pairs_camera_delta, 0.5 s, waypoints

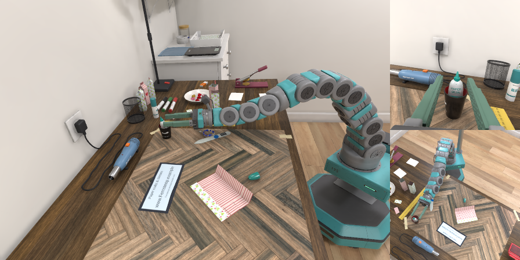R -106 -37 898, -100 6 7, 2 -55 84, 46. Camera 1288, -9 -84 -54

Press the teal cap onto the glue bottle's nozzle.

position x=+91 y=+9 z=-73 rotation rx=+1.1 ry=+2.6 rz=-9.8
